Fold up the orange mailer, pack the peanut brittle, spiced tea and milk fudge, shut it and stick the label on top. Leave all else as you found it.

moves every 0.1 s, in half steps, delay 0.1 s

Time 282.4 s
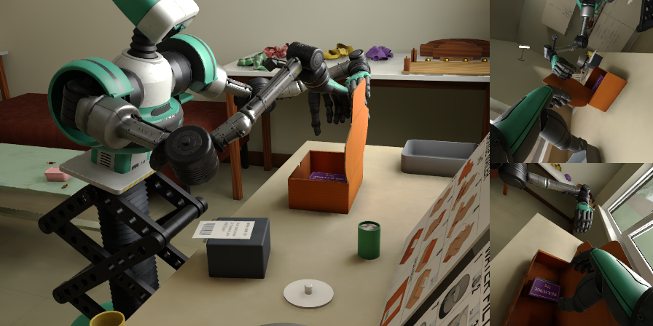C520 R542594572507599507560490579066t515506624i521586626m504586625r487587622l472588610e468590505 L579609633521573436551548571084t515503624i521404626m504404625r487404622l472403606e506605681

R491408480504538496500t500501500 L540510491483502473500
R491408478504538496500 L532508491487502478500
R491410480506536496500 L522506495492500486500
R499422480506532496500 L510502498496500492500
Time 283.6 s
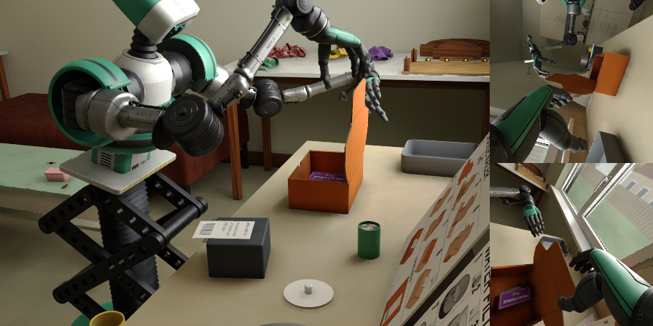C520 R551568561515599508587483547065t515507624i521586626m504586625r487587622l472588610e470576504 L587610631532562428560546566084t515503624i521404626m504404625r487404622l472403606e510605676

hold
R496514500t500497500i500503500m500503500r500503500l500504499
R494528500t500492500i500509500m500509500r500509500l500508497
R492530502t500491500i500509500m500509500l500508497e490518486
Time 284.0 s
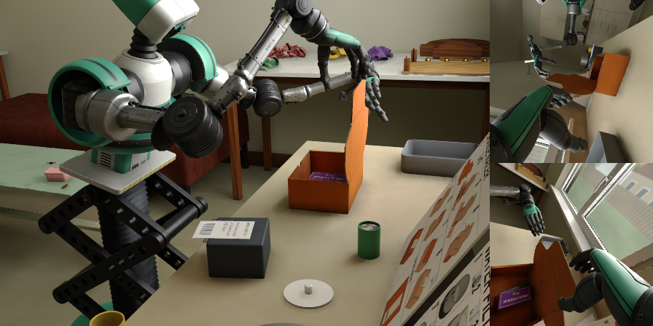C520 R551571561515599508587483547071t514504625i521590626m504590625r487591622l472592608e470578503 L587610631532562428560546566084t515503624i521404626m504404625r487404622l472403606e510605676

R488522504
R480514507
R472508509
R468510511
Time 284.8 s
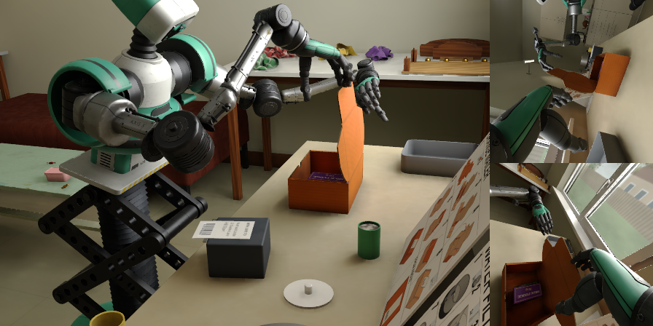C520 R540575565517598509586481547085t514497624i521597625m503597625r487596622l472597606e466582499 L587610631532562428560546566084t515503624i521404626m504404625r487404622l472403606e510605676

R462532515498500504500
R466542513
R472548511m501498501
R478556509i500497501
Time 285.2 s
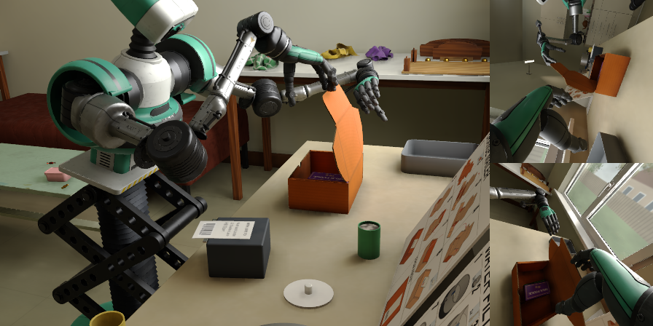C520 R531580568518598509586479547085t514497624i522596625m504597625r487596622l472597606e462587496 L587610631532562428560546566084t515503624i521404626m504404625r487404622l472403606e510605676

R482554509
R482550507
R480546507i499501500
R480546507i499502500m500497501
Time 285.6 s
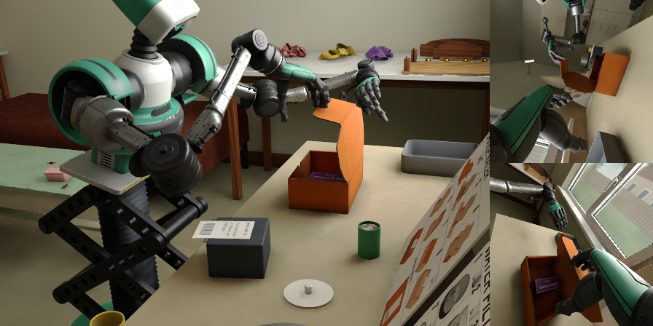C520 R527590570517598509586481547083t514497624i522593626m504597625r487596622l472597606e459593494 L587610631532562428560546566084t515503624i521404626m504404625r487404622l472403606e510605676

R482546507i499503499
R484544505
R486536502e486512490
R492508492
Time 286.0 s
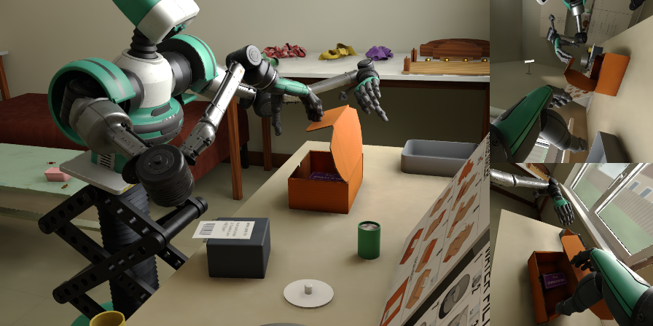C520 R523598571516598509586482547083t514497624i521596625m505595626r487597622l472597606e456597493 L587610631532562428560546566084t515503624i521404626m504404625r487404622l472403606e510605676

R499478478m500500499
R505452462500500500500m500501499r500499500
R505444454500496498500m499501499
R504458450498490492500
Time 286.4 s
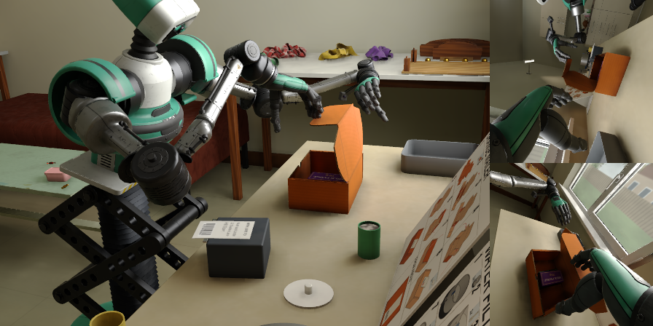C520 R524591566517598509586481547084t514497624i521596625m505596625r487596622l472597606e455595491 L587610631532562428560546566084t515503624i521404626m504404625r487404622l472403606e510605676

R506478450496486486500
R506498448495480480500
R506508448497476476500
R506512446497474474500
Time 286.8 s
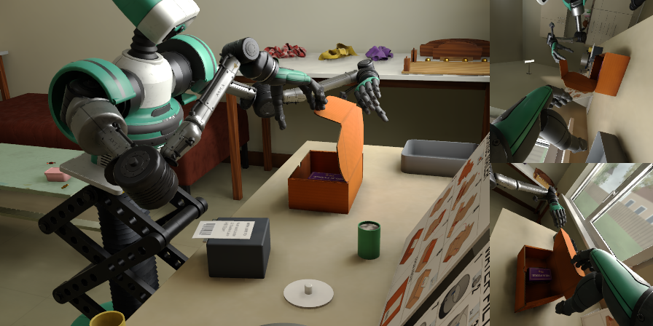C520 R525587555527596509577473558085t514497624i521597625m504597625r487597621l472597606e449594486 L587610631532562428560546565084t515503624i521404626m504404625r487404622l472403606e510605676

R506512444495474474500i500498501
R508514444495474474500
R508516444495476474500
R508512444495476474500
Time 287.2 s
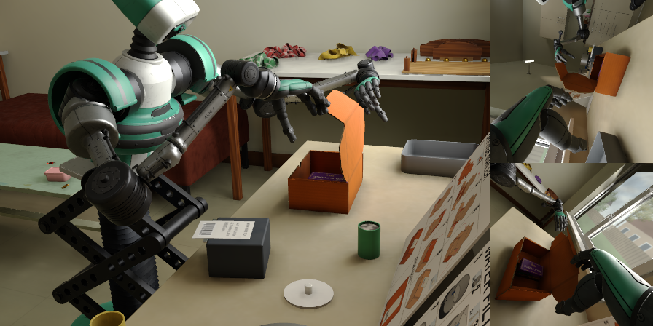C520 R528590542544589514556461573084t514497624i521596626m504596625r487597621l472597606e434600480 L587610631532562428560546565084t515503624i521404626m504404625r487404622l472403606e510605676

R506510444495474474500
R508512444495474474500i500501500
R508514444495474474500
R510512444495474474500
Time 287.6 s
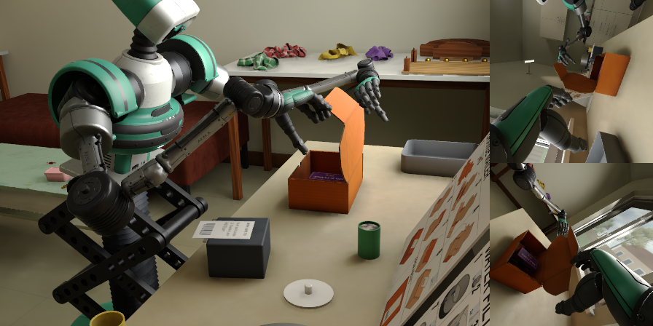C520 R530592531557579521533455583084t514497624i521596626m504596625r487597621l472597606e427604480 L587610631532562428560546566084t515503624i521404626m504404625r487404622l472403606e510605676

R510512444495474474500
R510514446495476474500
R510516446495476474500
R516526449495478476500
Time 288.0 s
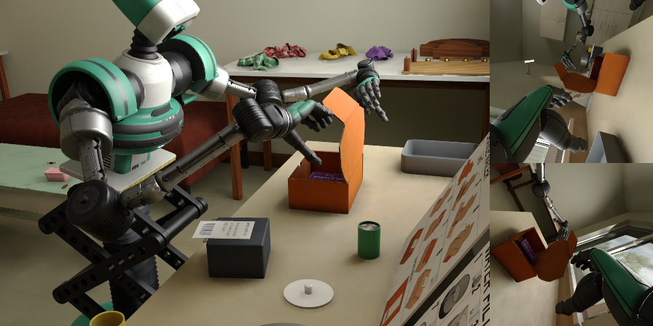C520 R532594521566569529512453587084t514497624i521597626m504596625r487597621l472597606e426608481 L587610631532562428560546566084t515503624i521404626m504404625r487404622l472403606e510605676

R527536457497482480500e525508515
R537554469498488488500
R543564481498494494500
R540560491
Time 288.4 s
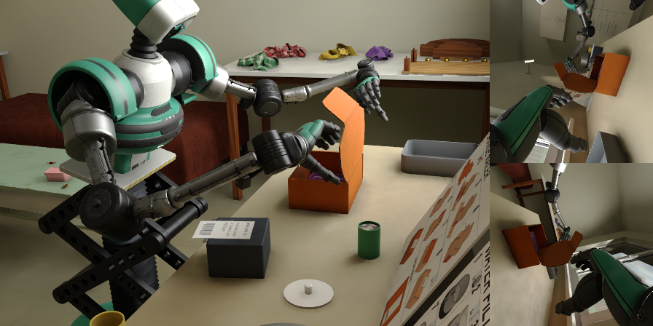C520 R538603513570561536495454588084t514497624i521597626m504596625r487597621l472597606e431610485 L587610631532562428560546566084t515503624i521404626m504404625r487404622l472403606e510605676

R530542495
R514520498
hold
hold
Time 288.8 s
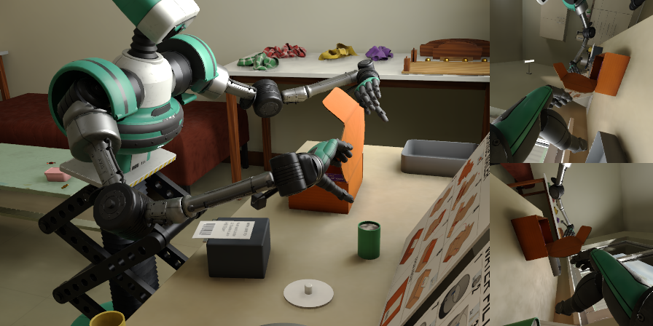C520 R544610512570561536495454589084t514497624i521597626m504596625r487597621l472597606e436612488 L587610631532562428560546566084t515503624i521404626m504404625r487404622l472403606e510605676

hold
R501500518 L489500484
R503500532 L479500469
R501500536 L475500463
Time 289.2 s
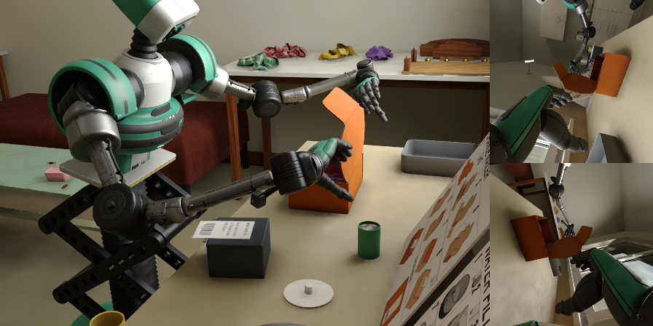C520 R544610515570561536495454589084t514497624i521597626m504596625r487597621l472597606e436613489 L585610628532562428560546566084t515503624i521404626m504404625r487404622l472403606e508607676

R499500530 L475500465e480520509
R497500524 L477500471
R493500522 L479500481
R485500521 L480500491
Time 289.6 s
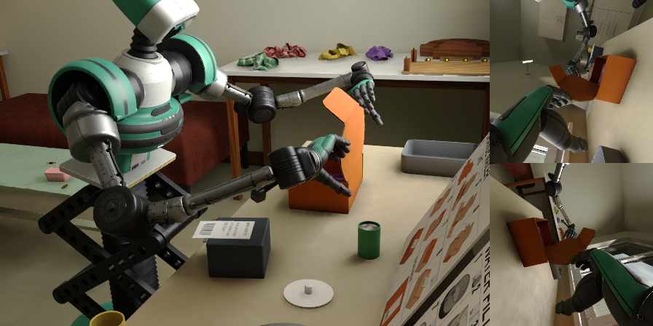C520 R544610520570561536495454589084t514497624i521596626m504596625r487597621l472597606e435614490 L581610622532562428560545566084t515503624i521404626m504404625r487404622l472403606e505610678

R479502523 L474502497
R475500531m501504501 L464502493m501496500
R475500541m502506501e478506493 L456502487m501494500
R480502549m502508501 L451502480m501492500
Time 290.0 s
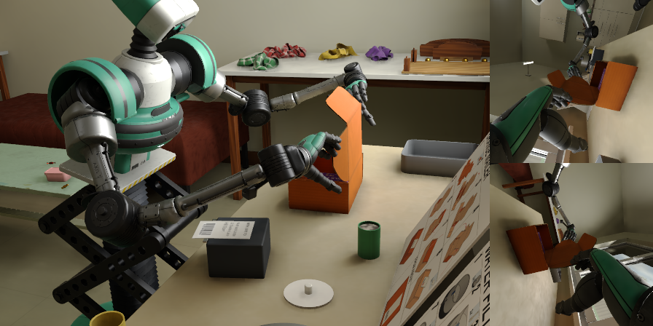C520 R539610525571561536495453588081t514497624i521596626m503590625r487597621l472597606e431616489 L575610622532561428560546565081t515503624i521404626m503410625r487404622l472403606e501613680

R484504551m502509500 L453502476m501491500
R496502548 L463502467m501493499
R505502546i500499500m500505499 L471502459500500502500m501494499
R509502538504504502500 L479502461498496504500m500496500
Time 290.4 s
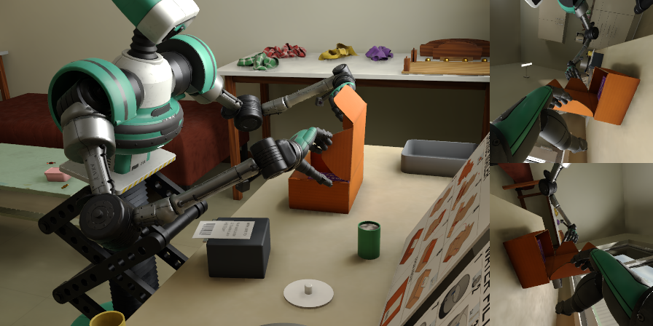C520 R537610536571561536495454589086t514497624i521599625m505597625r487597621l472597606e429618490 L566610615532562428560546566085t515503624i521403626m505402625r487404622l472403606e494619683

R507504532508510504500i500496500 L485504470496490508500
R503506528514516506500 L485504474492484512500i500502499
R501506528518520507500i499497500m500502500 L481504475489480516500m500499500e464522505
R501506524516518505500 L483504479491482516500i500501500m499500500
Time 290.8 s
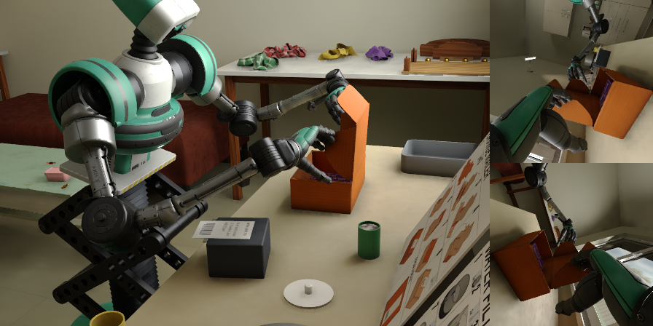C520 R538611542572561535506445584085t514497624i521595625m505599625r487597621l472597606e427621492 L563611609534561428549554569085t515503624i521405625m505401625r487404622l472403606e488623683

R501502516510512504500i499500500m499501500 L490504488494488512500i500499500m499500500
R498500490506504506500i500501500m499500500 L504502510498496510500m499500500
R493498464502498510500m499500500 L517498531504502510500
R492494444501494516500 L528492547508506512500m500501500
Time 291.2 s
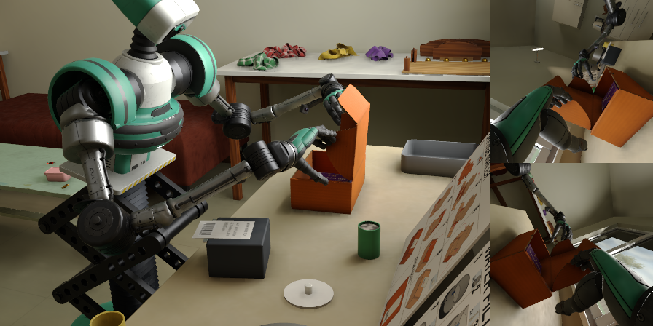C520 R537612542571562534512441580085t514497624i521595625m504598625r487597621l472597606e425622492 L562612609533562429541559570085t515503624i521404625m504402625r487404622l472403606e486624683

R492488440503492518500m500498500 L532488551509508516500
R499474454509494520500i500501500 L529476537507506520500m500501500
R507462472515498522500 L525464517505504526500
R514448486521500525500e536468489 L522450503501500532500
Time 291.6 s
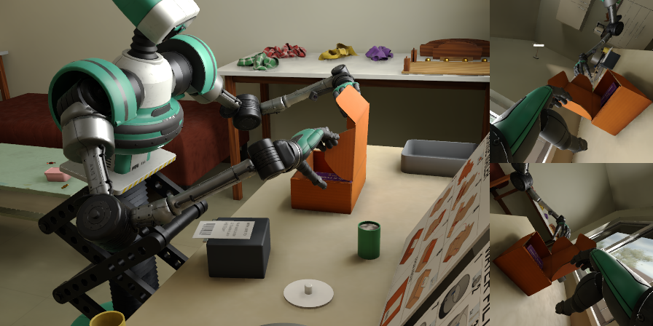C520 R536608532561569540516440578084t514497624i521596625m504597625r487597621l472597606e427618489 L568608618521569431537560571084t515503624i521404625m504403625r487404622l472403606e493617685

R518442489523500527500 L522442497499500534500
R520438489525500527500 L522438495499500536500
R520442493525500527500 L518442493499498536500
R520452505521502521500 L511450482499498530500
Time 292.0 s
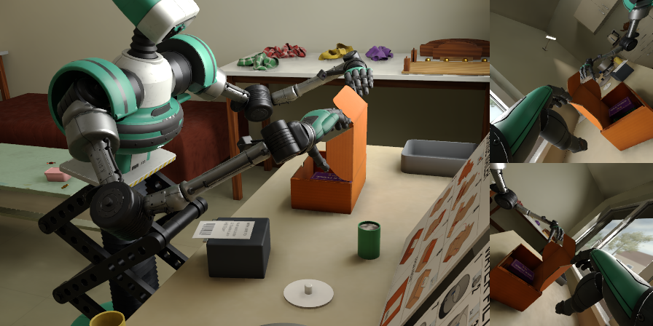C520 R539597530547571552529432567084t514497624i521596625m504597625r487597621l472597606e435611487 L572597617503572430520568571084t515503624i521404625m504403625r487404622l472403606e503610682

R521464523515502516500 L501464468499500522500
R524480549510500510500 L486480446498500514500
R526492567 L476492433e500510490
R522500565502500502500 L476500437e496512494
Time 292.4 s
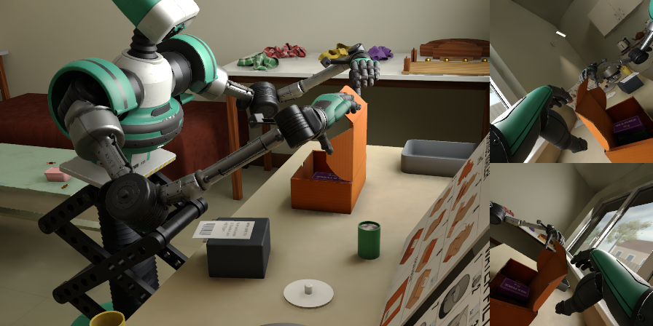C520 R544590537539570559536429560084t514497624i521596625m504597625r487597621l472597606e442608489 L570590609493571430509571570084t515503624i521404625m504403625r487404622l472403606e507607678

R516500550 L481502455
R507500526 L489502474
hold
hold
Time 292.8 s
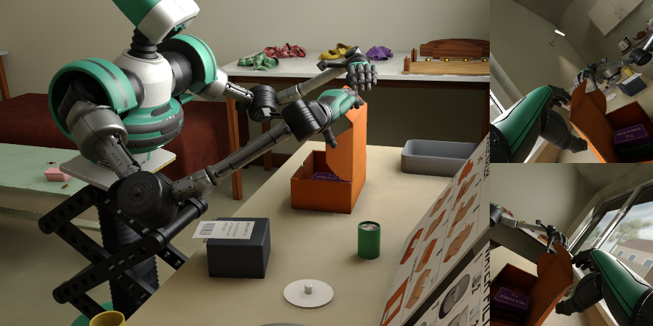C520 R547591546538571559537429560084t514497624i521596625m504597625r487597621l472597606e447609492 L567591600493571430509571570084t515503624i521404625m504403625r487404622l472403606e507609677

hold
R510504514500502500500 L499504484500500502500
R523510529 L501510464
R531514539500504502500e523498515 L500514452
R533516541e523498517 L500516450
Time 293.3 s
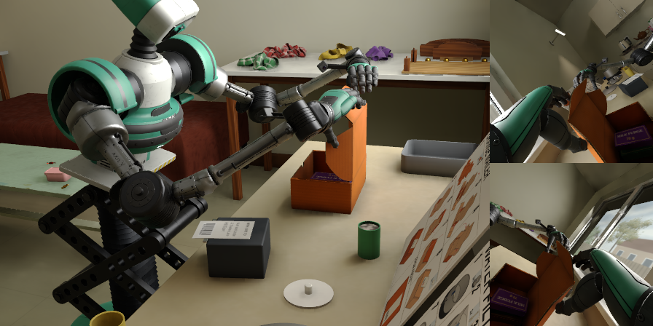C520 R549591548539571559537429560084t514497624i521596625m504597625r487597621l472597606e448609494 L567592597492571430509571570084t515503624i521404625m504403625r487404622l472403606e507610675

R523520533t501501500e515504516 L497520460
R509526524 L493524478500500500500
R497528518500500498500 L488528490500502500500t501497501
R487526516500498496500t502504501 L482526497498504498500
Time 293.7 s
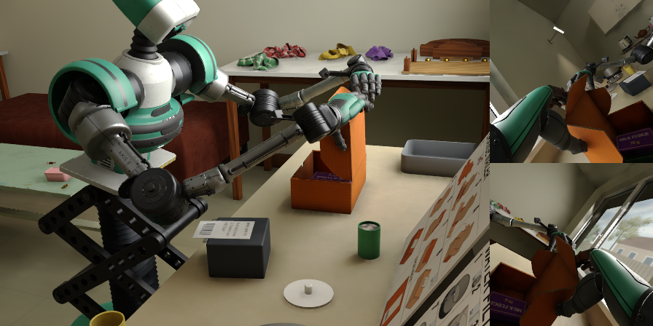C520 R554596555539571558539430560087t514494624i521596625m504597625r487597621l472597606e451610497 L567596589492571430509570571087t514505624i521404625m504403625r487404622l472403606e507612672

R480520515500494496500 L478518503496504496500t501495501
R478514515500494496500t503506501 L476512505496504496500t502494501
R484508511t503506501 L484508503498504498500t502494501
R494506506502498498500t504507501 Lt502494501
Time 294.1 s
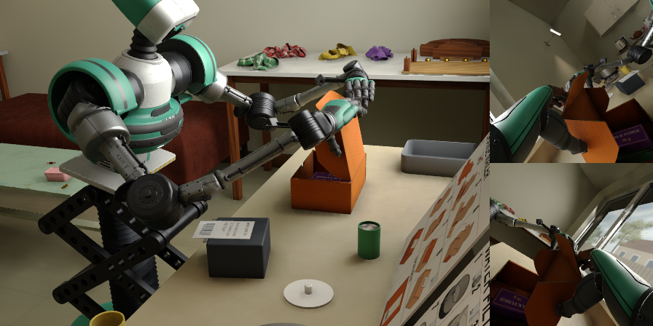C520 R550599557539571558536430561087t513494624i521597625m504597625r487597621l472597606e449612497 L563599590492571430512571570087t514505624i521404625m504403625r487404622l472403606e505614673

L498502498t503494501
Rt505507502 Lt503493501
hold
R496502506t505507502 L496502498
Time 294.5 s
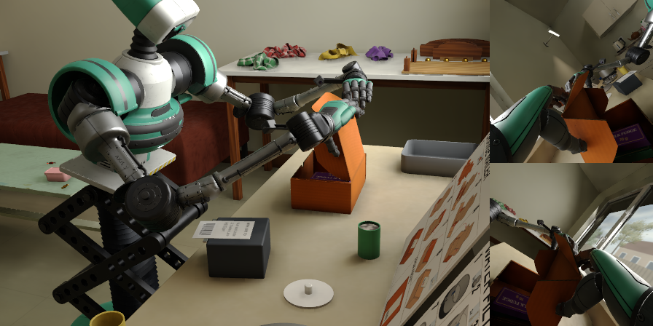C520 R550600557540571559535429562086t514496624i521597625m504597625r487597621l472597606e448613497 L562600590492571430514571570085t514504624i521404625m504403625r487404622l472403606e505615673

R486506510500496498500t505508501 L486504500498504498500t503493501
R476510513500494496500t505508501 L474508505496506496500
R468512515500492494500 L466512509496508496500
R465516517500490494500 L464514511496508494500t504493502
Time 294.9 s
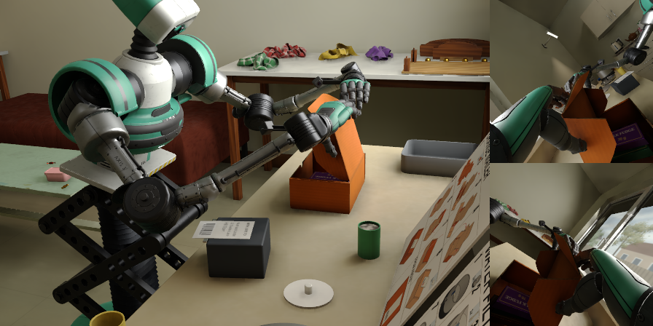C520 R547601558539570559532429563084t515498624i521597625m504597625r487597621l472597606e446614496 L559601591492570429517571568084t514503624i521404625m504403625r487404622l472403606e502616675

R467518517498490494500 L466518509498508494500
R468522515498492494500 L468522509498510494500
R470522511500492492500 L468524511498510494500t504494501
R468524509500490494500t503505501 L470524513496508494500e478508515
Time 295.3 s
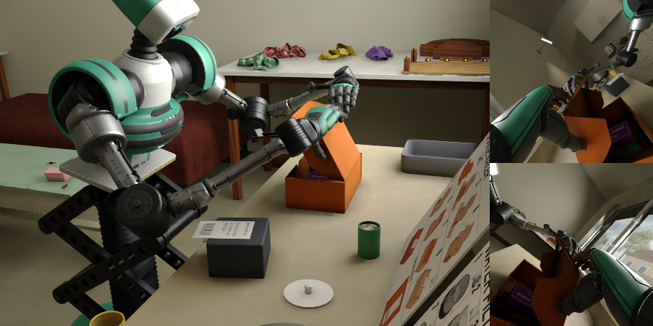C520 R541604561539570559526430566083t516499624i521596625m504597625r487597621l472597606e443617496 L554604593491570429524570567083t514502625i521404625m504403625r487404622l472403606e499618677

R470526509498490494500t502504501 L472524513498508494500
R472526509498490494500t501502501 L474526513498510494500t503497500
R476528507498492494500 L478528511498510496500t502498500
R478522501498492496500t500501500 L482522511498508496500t502499500
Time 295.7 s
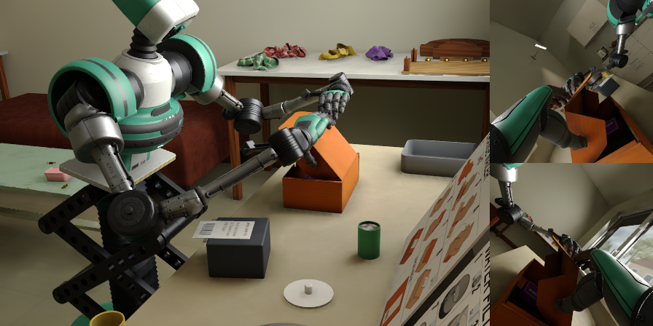C520 R534609563539569561517430569082t517500625i521597625m504597625r487597621l472597606e438621497 L548610596490569429532570564081t517499625i521404625m504403625r487404622l472403606e494620680

R482500491t500501500i501498500 L493500518t501500500
R485476480 L501476524
R489454474t499500500e497478476 L509454528t499501500
R489442474t498498499 L509442526t498503499
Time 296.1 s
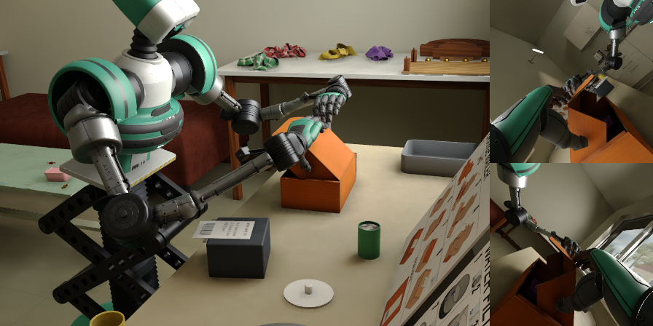C520 R531609561538569562514430570081t517500625i521596625m504597625r487597621l472597606e436620496 L546609599489569429535570563081t518499625i521404625m504403625r487404622l472403606e493620681

R493444482t498497499 L507444518
R496456492 L502454510
R500474498 L500474504t499501500
Ri499501500
